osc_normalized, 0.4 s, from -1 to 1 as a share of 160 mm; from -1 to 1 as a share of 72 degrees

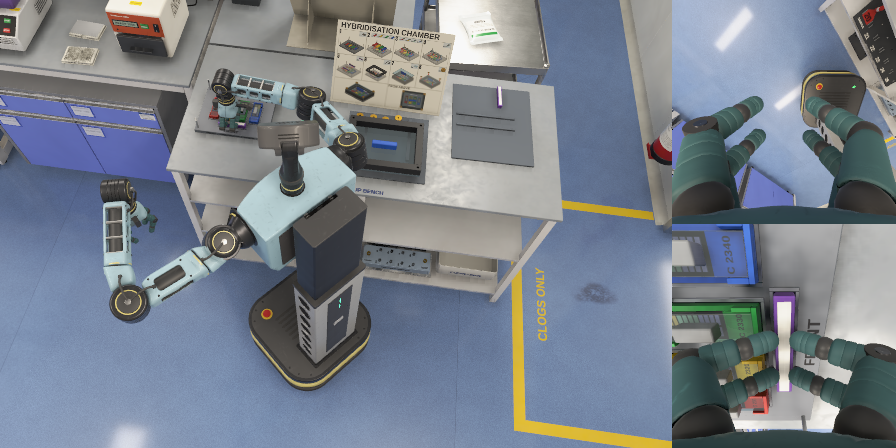R 585 -132 25, 0 0 -100, -66 75 0, 7, tips 19 -11 110, 19 12 109, -19 12 109, -19 -12 109. L 338 370 161, 0 0 -100, 0 -100 0, 38, tips 19 27 131, 19 -27 131, -19 -27 131, -19 27 131. Base. Camera -620 486 1660, 35 -34 -88, -66 -75 3

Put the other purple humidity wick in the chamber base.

[0.001, -0.001, 0.027, 0.000, 0.000, 0.000, 0.78, 0.000, -0.006, 0.001, 0.000, 0.000, 0.000, 0.000, 0.000, 0.000, 0.000, -0.006, 0.000, 0.000, 0.000, 0.000, 0.000, 0.000, 0.000, 0.34, 0.000, 0.000, 0.000, 0.000, 0.000, 0.000, 0.000, 0.000, 0.000, 0.000, 0.000, 0.000, 0.000, 0.000, 0.000]
